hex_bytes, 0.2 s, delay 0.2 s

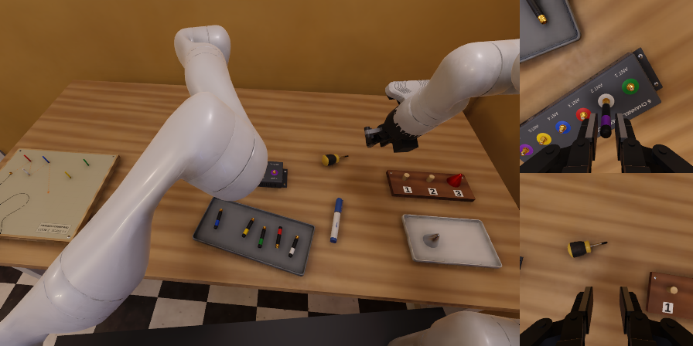R 296 478 470, -3 89 45, 100 0 8, 27. L -107 569 509, 1 100 0, -78 0 63, 18. Camera 670, 0 79 61, 100 0 0

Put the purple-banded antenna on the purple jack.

8017FF800800800800ADC800809803811804B1CCA7
